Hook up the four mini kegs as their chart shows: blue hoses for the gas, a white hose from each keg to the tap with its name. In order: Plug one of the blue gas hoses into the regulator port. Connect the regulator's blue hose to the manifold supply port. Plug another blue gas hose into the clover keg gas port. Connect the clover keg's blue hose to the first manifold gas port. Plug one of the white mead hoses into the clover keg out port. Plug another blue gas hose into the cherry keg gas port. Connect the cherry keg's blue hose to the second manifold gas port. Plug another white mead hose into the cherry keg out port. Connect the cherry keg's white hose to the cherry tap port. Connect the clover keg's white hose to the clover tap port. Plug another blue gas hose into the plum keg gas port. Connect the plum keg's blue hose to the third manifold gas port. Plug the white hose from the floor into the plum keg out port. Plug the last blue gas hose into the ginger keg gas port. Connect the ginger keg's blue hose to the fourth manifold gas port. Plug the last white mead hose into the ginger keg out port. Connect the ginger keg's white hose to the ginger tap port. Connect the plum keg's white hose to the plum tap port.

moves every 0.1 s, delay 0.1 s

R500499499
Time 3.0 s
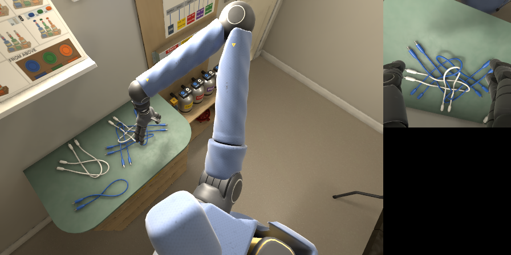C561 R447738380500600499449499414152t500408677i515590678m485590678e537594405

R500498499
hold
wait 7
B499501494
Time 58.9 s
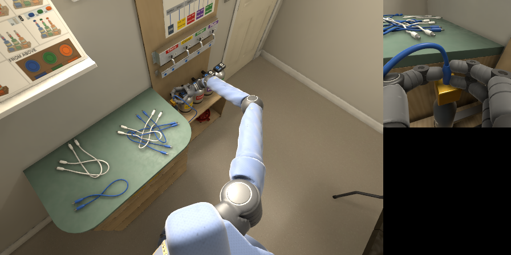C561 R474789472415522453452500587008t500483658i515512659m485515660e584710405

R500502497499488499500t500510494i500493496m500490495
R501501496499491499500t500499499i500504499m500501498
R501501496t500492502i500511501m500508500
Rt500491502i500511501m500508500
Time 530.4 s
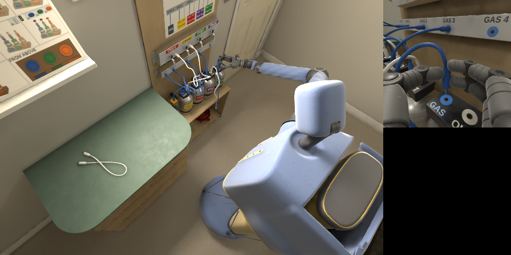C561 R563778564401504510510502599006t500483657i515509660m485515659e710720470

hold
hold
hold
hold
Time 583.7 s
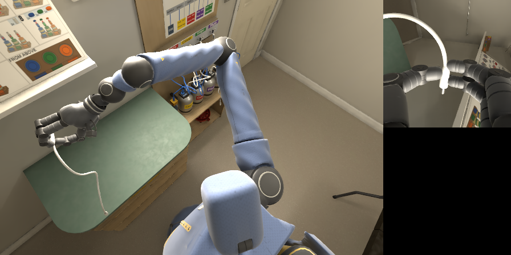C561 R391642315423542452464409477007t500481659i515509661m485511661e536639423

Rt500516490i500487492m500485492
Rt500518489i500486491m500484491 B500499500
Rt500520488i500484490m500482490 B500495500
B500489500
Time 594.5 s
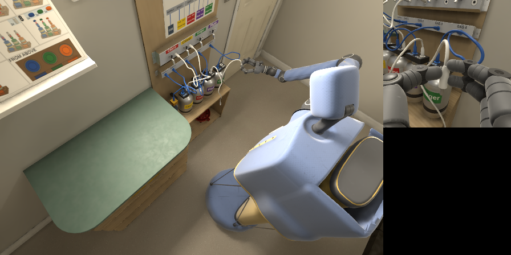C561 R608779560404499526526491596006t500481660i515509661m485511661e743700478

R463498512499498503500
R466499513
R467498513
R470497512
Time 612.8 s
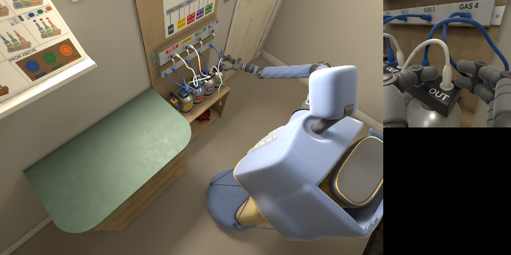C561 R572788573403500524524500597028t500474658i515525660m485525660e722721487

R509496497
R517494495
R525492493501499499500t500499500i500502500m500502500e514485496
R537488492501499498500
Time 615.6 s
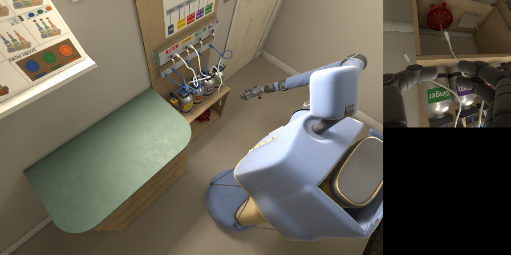C561 R623838524428566522460486410030t500473658i515526660m485526660e748696475

R496512492509491494500
hold
hold
hold
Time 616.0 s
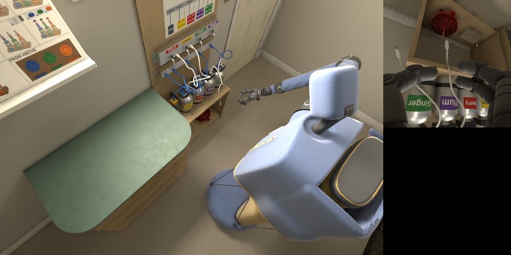C561 R622843521430568522470500405030t500473658i515526660m485526660e746698476

R501499506500498499500
R502500515501495497500
R504500527501491495500
R506501537502488493500
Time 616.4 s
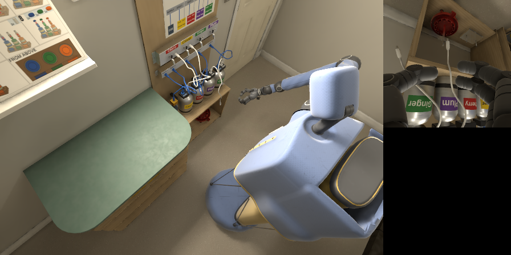C561 R622844525431570519474502403030t500473658i515526660m485526660e745699477

R507501546502485492500
R508502551502483491500
R508502553502482491500
R507502552502481492500
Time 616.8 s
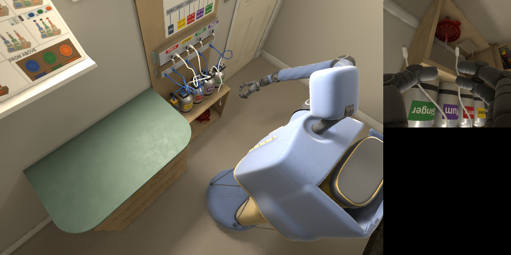C561 R624845542435575509493506400030t500473658i515526660m485526660e740702480

R504503549501482493500
R499505545501484493500e450520529
R491508538501486494500
R484509533501488496500
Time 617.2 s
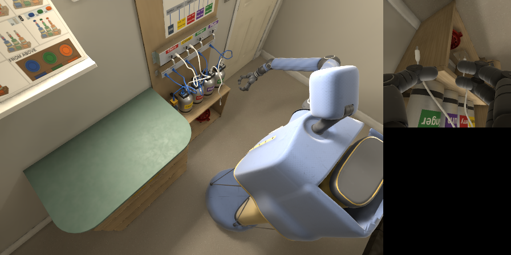C561 R625848564442581494522508403030t500473658i515526660m485526660e719711492

R479513527500489496500
R476513525500490497500
R474513524500490497500
R475514523501490497500
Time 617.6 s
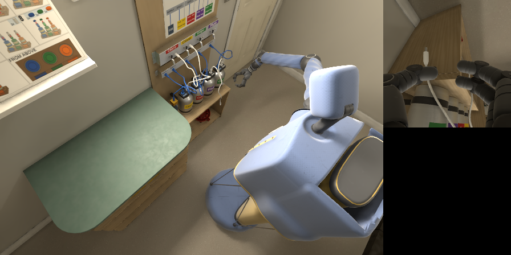C561 R617854576446583485537507407030t500473658i515526660m485526660e694719501

R475512522501491497500
R479511520501492497500e414519511
R484507515501494498500e429516505
R490503509501496498500
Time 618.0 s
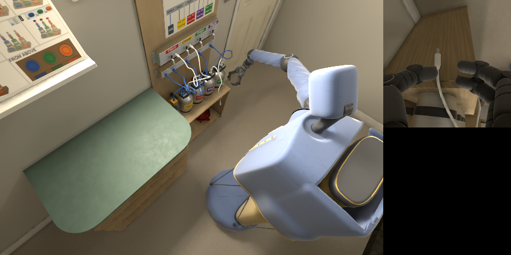C561 R608860584451584478549506413030t500473658i515526660m485526660e664725505

R496499504501498499500
hold
hold
hold
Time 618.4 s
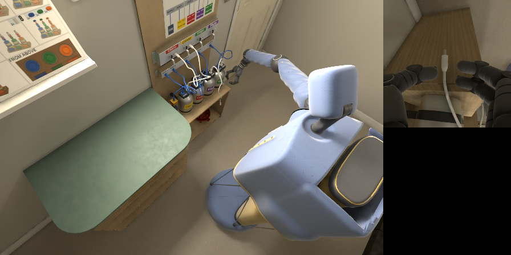C561 R606861586452585477552506415030t500473658i515526660m485526660e658726505

R497502496t500501500
R493506495501500500500t500503499i500499499m500498499
R488511493502501500500t500501500i500500501m500499500
R487514493502501500500t500502500i500499500m500498500
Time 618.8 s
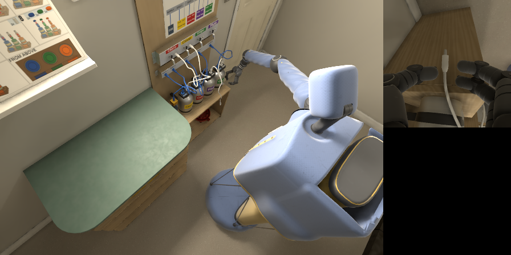C561 R603863586452585478552507415028t500475658i515525659m485525660e657728504

R486515492502501501500t500503499i500497499m500497499
R484514493502501501500t500499501i500499500m500499500
R488512494502501501500t500498501m500501501
R490508495m500501501
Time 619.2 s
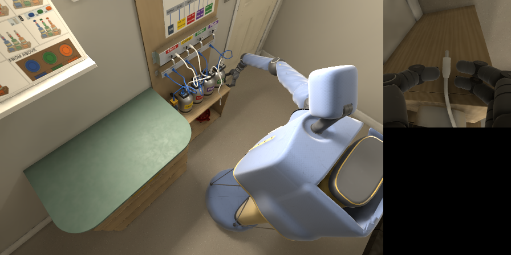C561 R597870583451585480550509414026t500475658i515524659m485523660e654733502

R496503497
Rt500504500i500496500m500496500
Rt500506500i500495500m500495500
Ri500495500m500495500
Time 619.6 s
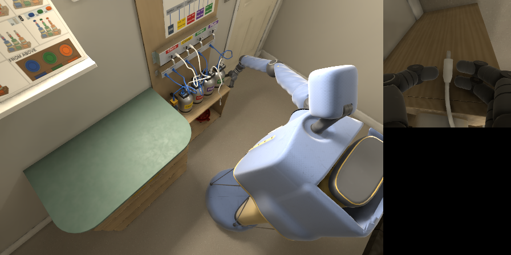C561 R596872583451585481550510414024t500476659i515523660m485522660e653734502

Rt500503500i500495500m500495500
Rt500503500i500495500m500495500
Rt500503500i500495500m500495500
Rt500504500i500495500m500495500
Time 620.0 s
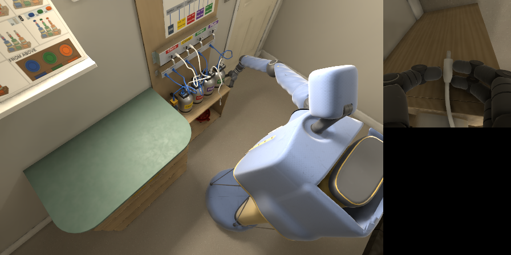C561 R596872583451585481550510414013t500481659i515516660m485516660e653734502

Rt500504500i500495500m500495500
Rt500502498i500498499m500497498
Rt500508494i500493495m500493495
Rt500515490i500488492m500488492
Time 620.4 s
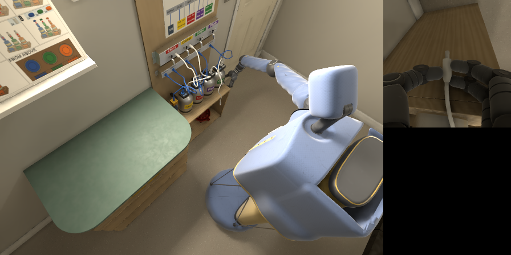C561 R596872583451585481550510414009t500482659i515514661m485514661e653734502

Rt500516490i500487492m500487492
Rt500517490i500485492m500486492
hold
hold
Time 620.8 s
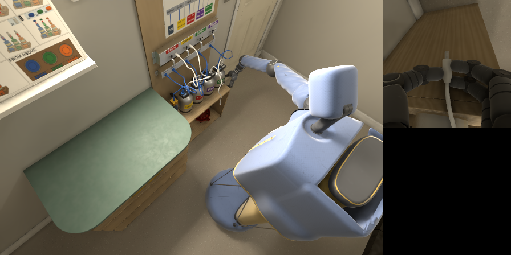C561 R596872583451585481550510414007t500484658i515514660m485513659e653734502

Rm500486493
hold
hold
R504494497
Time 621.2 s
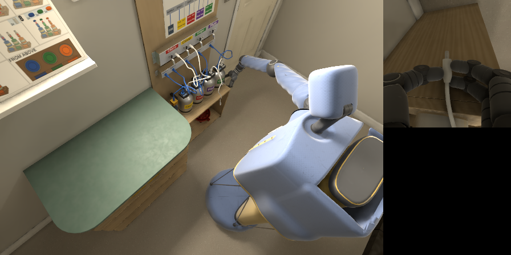C561 R596872583451585481550510414007t500484658i515514660m485513660e653734502

R508491497
R515486497
R519482495
R525476492501500503500
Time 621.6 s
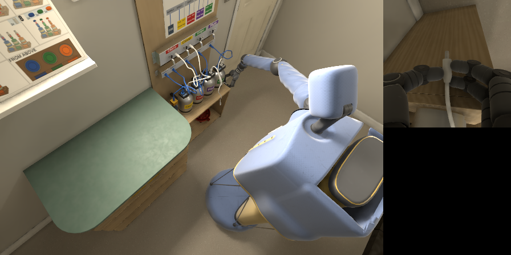C561 R601868583451585481550510414007t500484658i515514660m485513660e663729503

R527472487502498506500
R529470480502497509500e561489491
R526468474503496512500e565496484
R528465471504495514500e568497478
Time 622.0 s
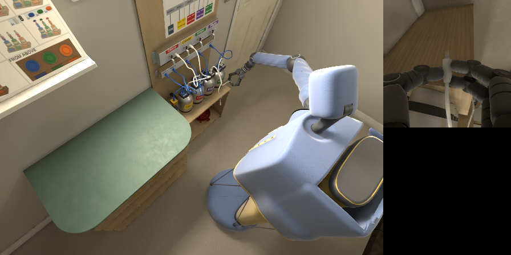C561 R611856576442580483551519416007t500484658i515514660m485513660e692721500

R529462469505494516500e566492476
R528460468505493518500e560486475
R528458467505493520500
R523453469505493521500
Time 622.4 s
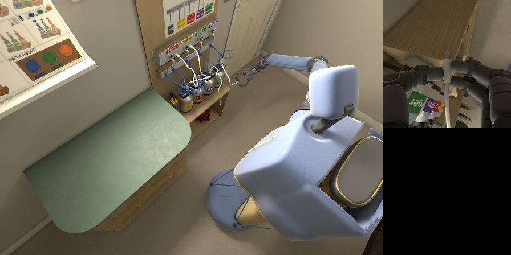C561 R621842566429569483552535422007t500484658i515514660m485513660e715716493

R517449473506494521500
R509444478507494522500
R503441482508495523500
R498439485509496523500
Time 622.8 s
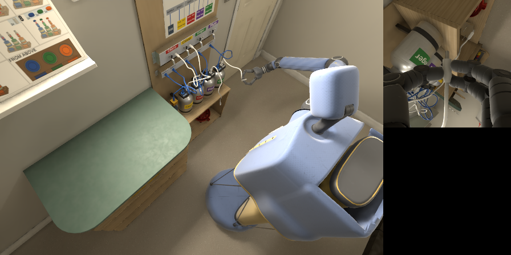C561 R628820556414548482546555430007t500484658i515514660m485513660e736706483

R496439486509497523500
R494439486509497523500
R492439486510498522500
R486440488510499521500
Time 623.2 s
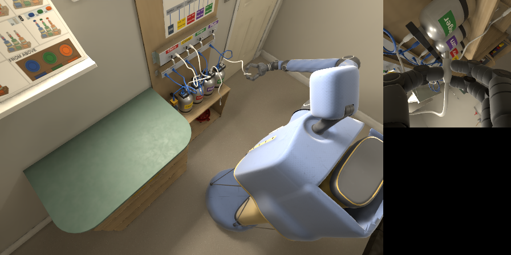C561 R626795550404523483529575440007t500484658i515514660m485513660e746699476

R477443489509499520500
R466446491507500519500
R457449492506501517500
R452450492506501515500
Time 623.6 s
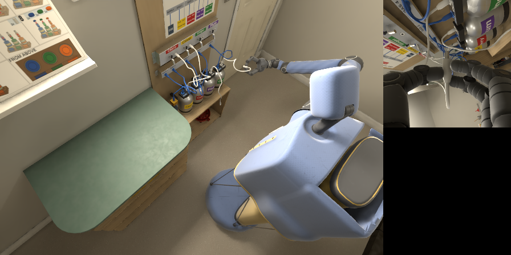C561 R613769546401499484507587451007t500484658i515514660m485513660e748698474

R450451493507501514500
R449451493507502514500
R449452493506502514500
R449452494506501513500e480527510
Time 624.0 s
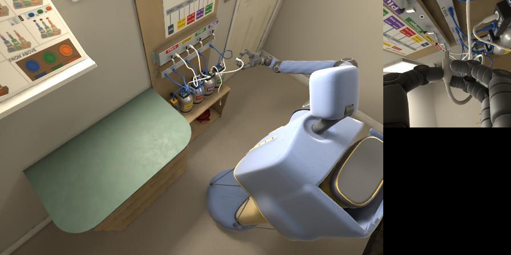C561 R592748543403481485489590459007t500484658i515514660m485513660e744706476

R449455496506501512500
R447461502505502510500
R445471509503502507500
R443480518502501505500
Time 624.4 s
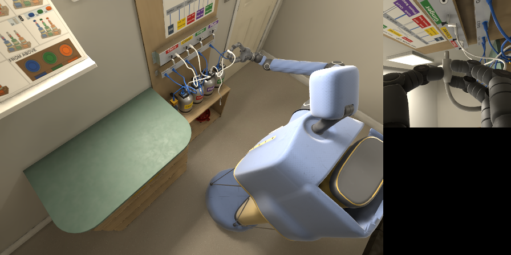C561 R571732543406468485475590465007t500484658i515514660m485513660e733717481

R442489525
R443494528
R447495529
R455496526
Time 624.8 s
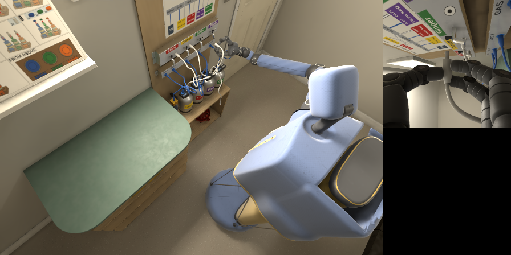C561 R548729554407466484472590466007t500484658i515514660m485513660e712729489

R465497522
R476498517
R486499512
R493499506
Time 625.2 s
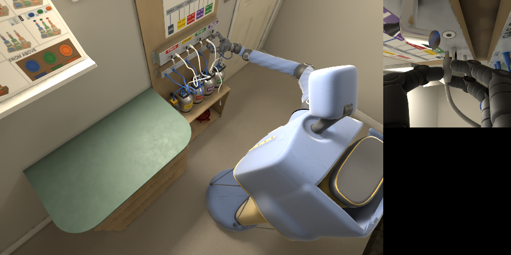C561 R537728561407466484473590466007t500484658i515514660m485513660e702731493

R497499502
hold
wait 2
R500499499
R498499501
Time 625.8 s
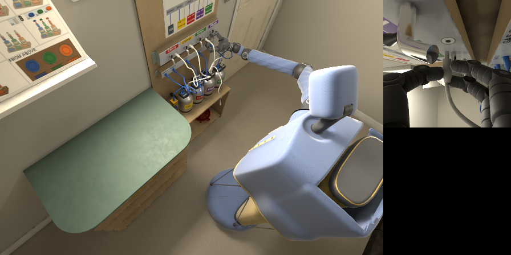C561 R536728562407466485473590466007t500484658i515514660m485513660e699731494

R497500503499501499500
R497500503
R497499503
R496499503500501500500
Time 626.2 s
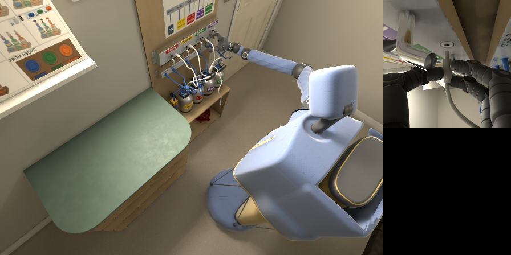C561 R535729564407467486473590465007t500484658i515514660m485513660e698732494

R496499502
R497499501
R497498502
R497498502
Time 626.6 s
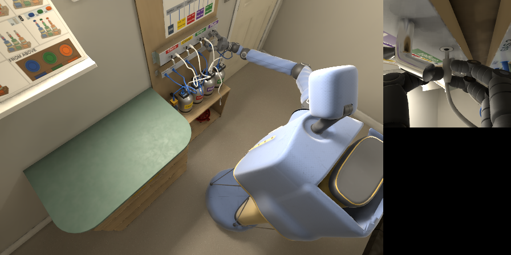C561 R533729566407467487473590465007t500484658i515514660m485513660e696732495

R497498502
R498498502
R498498501
hold
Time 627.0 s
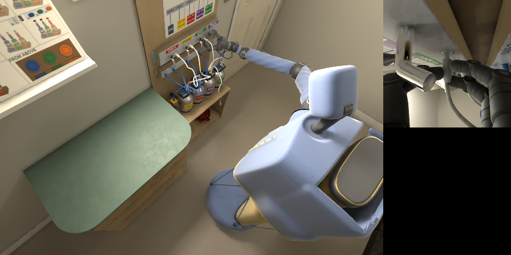C561 R532729567407467487473590465007t500484658i515514660m485513660e695732495

hold
hold
R497498501
R496498502
R495498502
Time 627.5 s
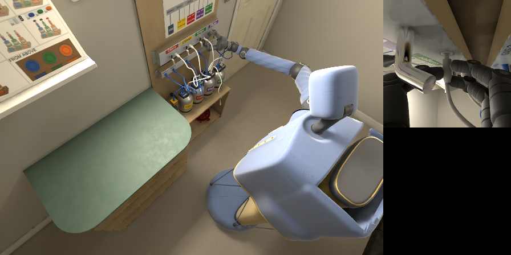C561 R532729567407467487473590465007t500484658i515514660m485513660e694732495

R494498502
R494498502
R494497503
R493498504
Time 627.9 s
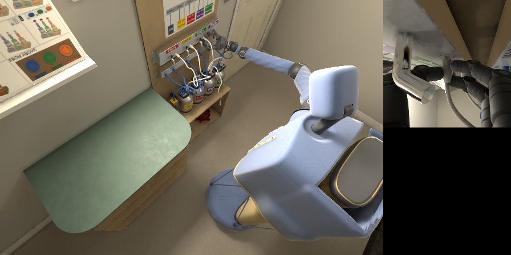C561 R531729568406467487473590466007t500484658i515514660m485513660e693733496

R492498505
R492498505
R493498504
hold
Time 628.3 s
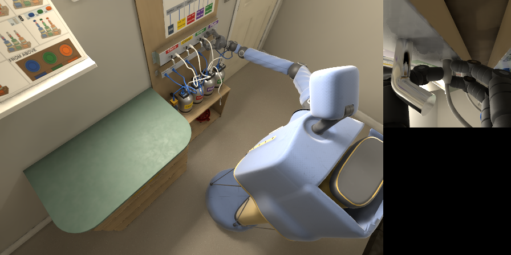C561 R530729569406467487473590466007t500484657i515514660m485512659e691733496

hold
R496498503
R499499501t500513493i500488494m500489495
R499499501t500505498i500496498m500496499
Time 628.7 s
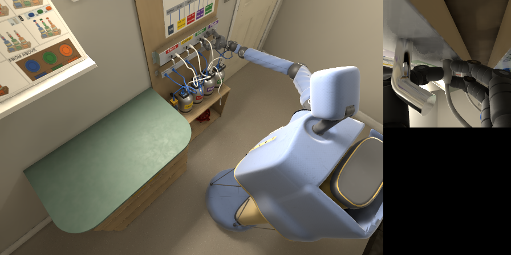C561 R530729569406467487473590466007t500484657i515514660m485512659e691733496

Rt500499500i500501500m500501500
Rt500498500i500503500m500502500
Rt500497500i500504500m500503500
R498498500t500496500i500506501m500503500
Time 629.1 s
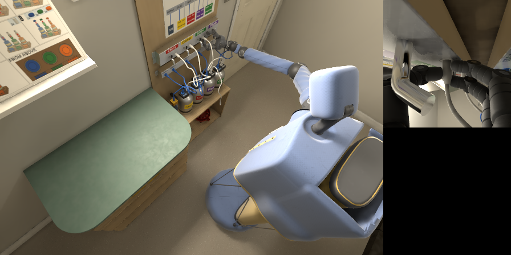C561 R530729569406467487473590465010t500482657i515514660m485514660e691733496

Rt500492502i500511501m500509500
Rt500493501i500512502
Rt500497500i500512502
Ri500510503
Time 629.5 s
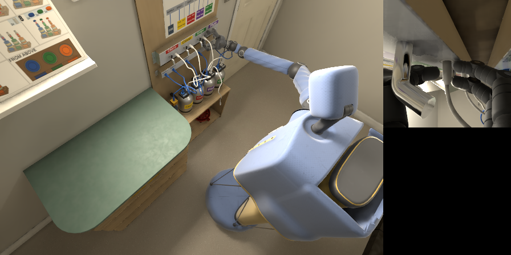C561 R530729570406467487473590465025t500474659i515521658m485523660e691733496

Rt500498500i500510502m500503500
R502499498i500509503
R505500497
R512501496i500502501
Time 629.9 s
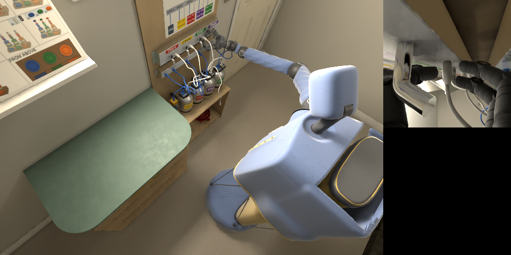C561 R530730570406467487473590465032t500473658i515530660m485525660e692733496

R518501494i500496499
R524502493i500494499
R529503492
R535500493
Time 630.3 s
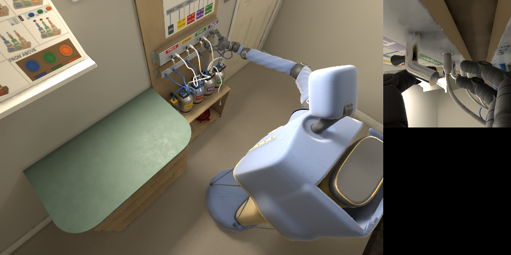C561 R537731568406467487473590465033t500472658i515530661m485526660e698732494

R540492495
R544482498
R546476500t500499500
R549476498499499499500t500501500i500498499m500498500e534477490
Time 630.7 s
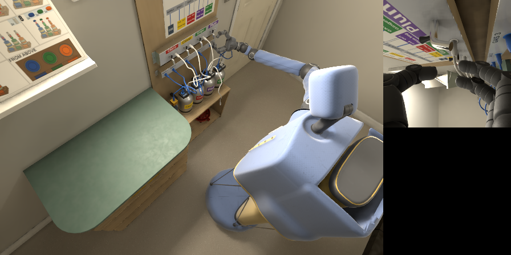C561 R556728567406467488473590465032t500472658i515527660m485526660e715726489

R550482494496499497500m500499500
R550495485493500493500t500503499i500497499m500498500
R550507477490500490500t500501500i500500501m500501500
R551516470487500488500
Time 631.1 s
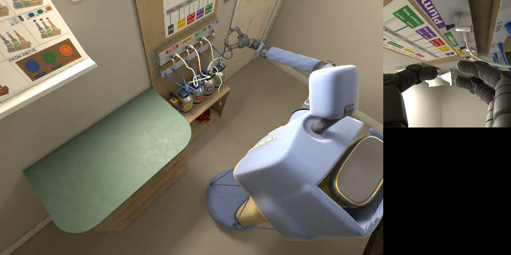C561 R574723566405472489478589460030t500473658i515525660m485525660e729715485

R551521467485500486500
R550526466484501486500
R547528466485502486500i500500499
R540535469485503486500
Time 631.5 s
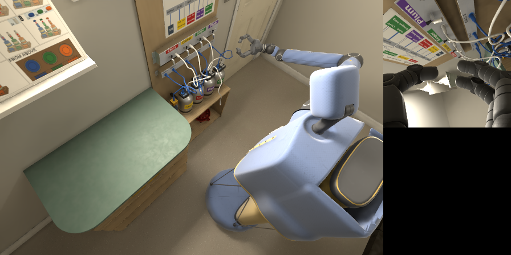C561 R597734552400492496496580441030t500473658i515526661m485526660e751684474

R533541473484505486500
R524550477484506487500
R518556479484507487500
R513560481484509488500
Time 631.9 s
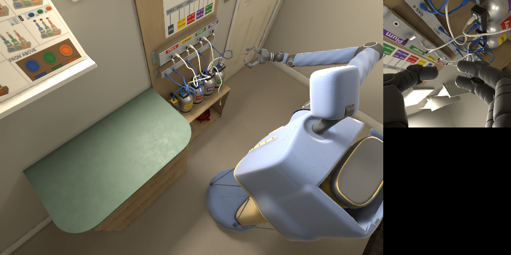C561 R609750543400509502505567426030t500473658i515525660m485526660e754671471

R512561482484510488500
R511561481485511488500
R511561482486512488500
R510560481486513489500
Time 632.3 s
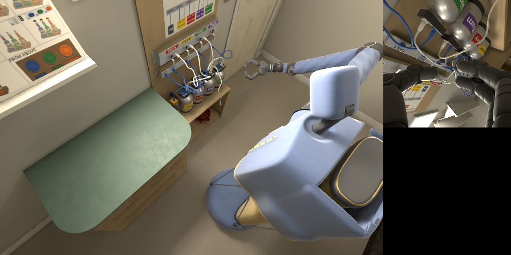C561 R615776537404527512503548412030t500473658i515526660m485526660e754671471

R509560482487513490500
R506559484488513491500
R500558486489512492500
R494555489491512493500
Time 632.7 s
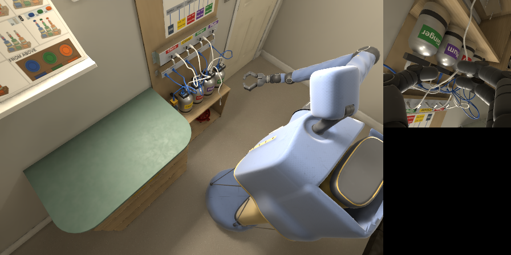C561 R619806530413544523490529405030t500473658i515526660m485526660e753684471

R489554492493511494500
R487553493495510495500
R485553493495510496500
R485552493495511496500e486551499
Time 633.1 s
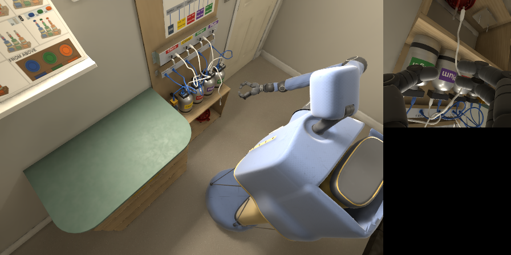C561 R614830527421553530478521405030t500473658i515526660m485526660e750704471

R485552494495510496500
R485550495495509496500
R484549496495509496500
R483542498496508497500
